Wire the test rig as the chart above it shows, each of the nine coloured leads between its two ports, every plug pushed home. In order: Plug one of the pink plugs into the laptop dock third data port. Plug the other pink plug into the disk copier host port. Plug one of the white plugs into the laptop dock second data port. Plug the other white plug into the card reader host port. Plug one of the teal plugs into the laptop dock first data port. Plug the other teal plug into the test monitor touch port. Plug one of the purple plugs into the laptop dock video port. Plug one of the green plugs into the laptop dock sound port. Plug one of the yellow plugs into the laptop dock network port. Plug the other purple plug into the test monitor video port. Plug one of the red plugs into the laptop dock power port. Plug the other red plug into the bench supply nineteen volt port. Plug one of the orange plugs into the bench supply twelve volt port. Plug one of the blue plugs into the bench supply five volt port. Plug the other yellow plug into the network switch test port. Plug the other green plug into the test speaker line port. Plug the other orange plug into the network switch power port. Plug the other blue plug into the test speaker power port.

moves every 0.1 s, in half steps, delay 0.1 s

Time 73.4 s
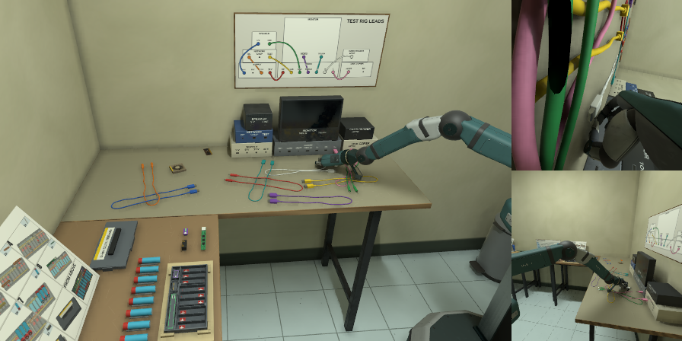C530 R579699613494556583400497494005t518532606i518560608m507544567e661613525

R500498500t501509496i502489494
R499482501t501515492i503484490m500500499
R499464501t502514493i503486492m500500498
R500450500t501511495i502488494m500500497
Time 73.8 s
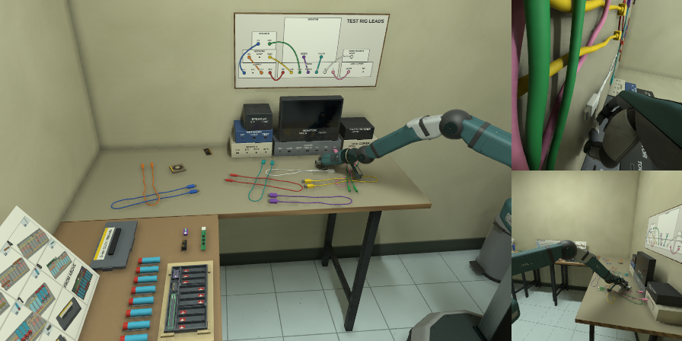C530 R579697613494556583400497494004t518532607i519559608m507544566e661612525

R501446499t500508496i501492496
R500446500m500501498
R500454500
R500472500
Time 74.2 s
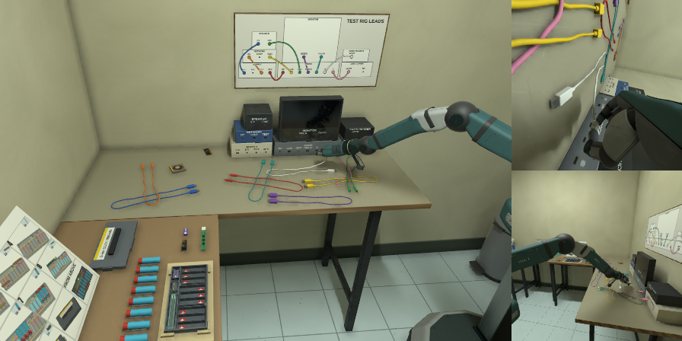C530 R579686613494556583400497494005t518532607i518559608m507545563e663604524

R500488500
hold
hold
R514504520488506495500
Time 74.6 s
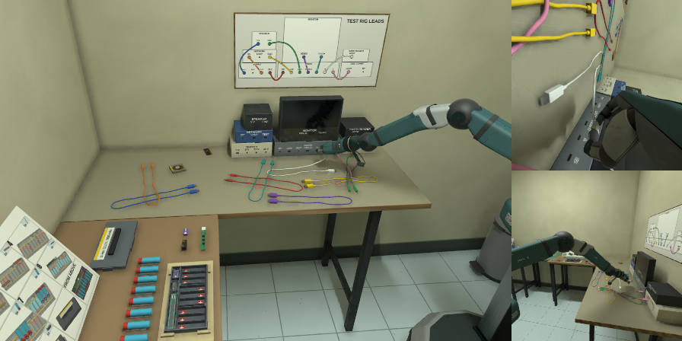C530 R579684613494556583400497494005t518532607i518559608m507545563e663602523

R527506542478512491500
R535506555472516489500i502491495
R531506549474514490500i502492496
R520502531484510494500
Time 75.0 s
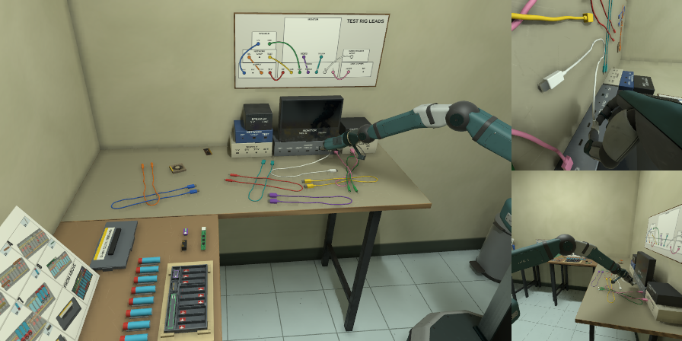C530 R585685621504567574400503503005t518532607i518559608m507545563e665605526

R508500512
hold
hold
hold
hold
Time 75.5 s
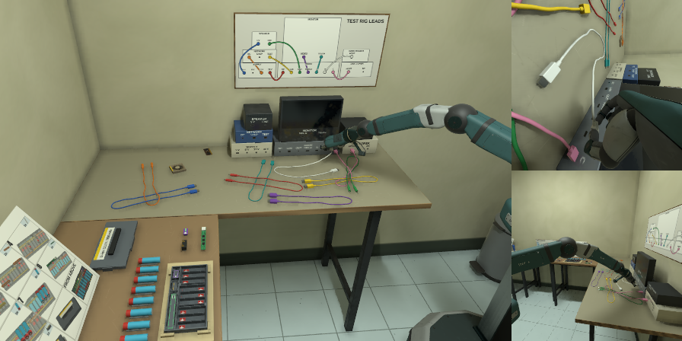C530 R587686623507571570400505505005t518533607i519559608m507545563e666608528

R496510504500502503500
R492522512500504506500
R490530515502504507500
R488528513502504507500
